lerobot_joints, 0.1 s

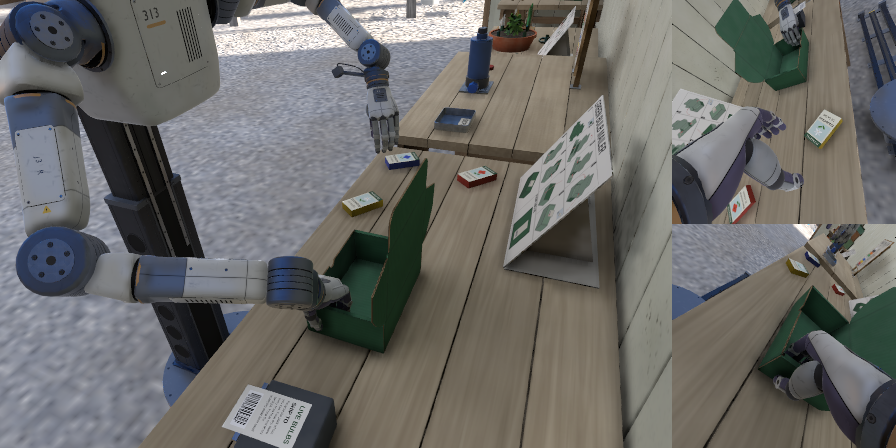R joints 27 35 -45 80 -100 67 105, 477 -171 38, 1 0 -100, -4 100 0, 9, tips 15 36 124, 21 60 125, 4 59 124, -13 59 121, -27 58 109. L joints 51 86 -83 109 111 -34 -58, 397 363 167, -1 2 -100, -51 86 2, 76, tips 15 -1 124, 21 -92 125, 4 -93 125, -13 -93 122, -28 -94 108. Torso joints 829. Base. Camera 793 -682 688, -38 72 -58, 91 41 -7
{"right_j1.pos": 27.1, "right_j2.pos": 35.3, "right_j3.pos": -45.0, "right_j4.pos": 79.8, "right_j5.pos": -100.1, "right_j6.pos": 66.5, "right_j7.pos": 105.2, "right_grip.pos": 9, "right_thumb_x.pos": 15.2, "right_thumb_y.pos": 35.9, "right_thumb_z.pos": 123.9, "right_index_x.pos": 20.7, "right_index_y.pos": 59.9, "right_index_z.pos": 125.0, "right_middle_x.pos": 4.4, "right_middle_y.pos": 59.2, "right_middle_z.pos": 124.1, "right_ring_x.pos": -12.7, "right_ring_y.pos": 59.0, "right_ring_z.pos": 120.9, "right_little_x.pos": -27.1, "right_little_y.pos": 58.3, "right_little_z.pos": 109.3, "left_j1.pos": 50.9, "left_j2.pos": 86.5, "left_j3.pos": -83.3, "left_j4.pos": 109.2, "left_j5.pos": 110.5, "left_j6.pos": -34.3, "left_j7.pos": -57.5, "left_grip.pos": 79, "left_thumb_x.pos": 15.0, "left_thumb_y.pos": -1.3, "left_thumb_z.pos": 124.2, "left_index_x.pos": 20.7, "left_index_y.pos": -92.2, "left_index_z.pos": 125.5, "left_middle_x.pos": 3.7, "left_middle_y.pos": -92.5, "left_middle_z.pos": 125.2, "left_ring_x.pos": -12.8, "left_ring_y.pos": -93.0, "left_ring_z.pos": 122.0, "left_little_x.pos": -27.9, "left_little_y.pos": -93.8, "left_little_z.pos": 107.5, "t1.pos": 829.3, "forward.pos": 0.0, "left.pos": 0.0, "turn_left.pos": 0.0}

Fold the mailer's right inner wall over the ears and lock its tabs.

{"right_j1.pos": 27.4, "right_j2.pos": 36.4, "right_j3.pos": -44.8, "right_j4.pos": 82.4, "right_j5.pos": -100.1, "right_j6.pos": 67.4, "right_j7.pos": 107.2, "right_grip.pos": 12, "right_thumb_x.pos": 15.2, "right_thumb_y.pos": 33.9, "right_thumb_z.pos": 123.9, "right_index_x.pos": 20.7, "right_index_y.pos": 61.9, "right_index_z.pos": 125.0, "right_middle_x.pos": 4.4, "right_middle_y.pos": 61.2, "right_middle_z.pos": 124.1, "right_ring_x.pos": -12.7, "right_ring_y.pos": 62.0, "right_ring_z.pos": 120.9, "right_little_x.pos": -27.0, "right_little_y.pos": 61.3, "right_little_z.pos": 109.3, "left_j1.pos": 49.6, "left_j2.pos": 89.1, "left_j3.pos": -81.3, "left_j4.pos": 99.6, "left_j5.pos": 124.7, "left_j6.pos": -40.1, "left_j7.pos": -74.3, "left_grip.pos": 80, "left_thumb_x.pos": 15.1, "left_thumb_y.pos": -1.4, "left_thumb_z.pos": 124.2, "left_index_x.pos": 20.7, "left_index_y.pos": -92.1, "left_index_z.pos": 125.5, "left_middle_x.pos": 3.8, "left_middle_y.pos": -92.7, "left_middle_z.pos": 125.2, "left_ring_x.pos": -12.7, "left_ring_y.pos": -93.1, "left_ring_z.pos": 122.0, "left_little_x.pos": -27.4, "left_little_y.pos": -93.5, "left_little_z.pos": 107.9, "t1.pos": 829.4, "forward.pos": 0.0, "left.pos": -0.1, "turn_left.pos": 0.0}
